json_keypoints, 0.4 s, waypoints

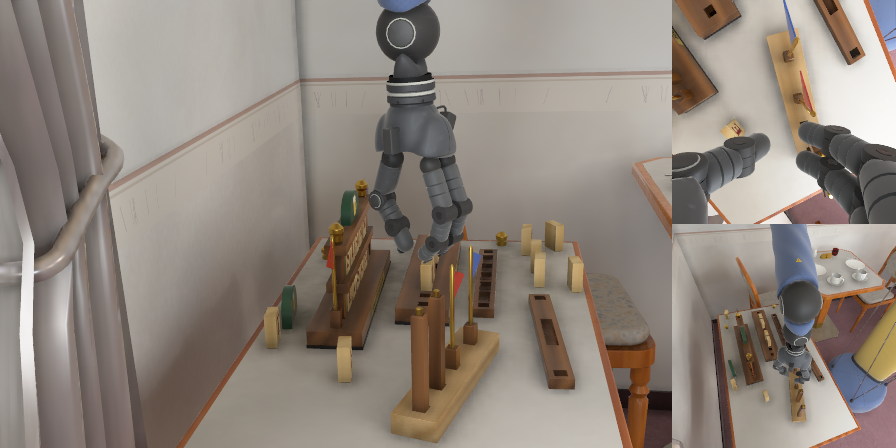R 766 -128 208, -3 3 -100, -62 78 4, 25, tips 0 -25 176, 15 23 178, -15 23 178. Base. Camera 978 855 541, -10 -95 -29, -99 12 -5
{"arm": {"points": [769.6, -131.5, 327.4, 779.9, -145.9, 206.6, 752.1, -110.6, 208.4], "thumb": [0.0, -24.6, 176.4], "index": [15.2, 22.7, 178.0], "middle": [-15.2, 23.0, 178.4]}, "base": [0.0, 0.0, 0.000]}

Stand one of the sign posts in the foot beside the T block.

{"arm": {"points": [792.6, -46.9, 327.5, 800.1, -61.1, 206.6, 778.5, -22.6, 208.8], "thumb": [0.0, -23.4, 176.3], "index": [15.2, 22.3, 177.9], "middle": [-15.2, 23.1, 178.3]}, "base": [-0.9, 0.0, 0.000]}
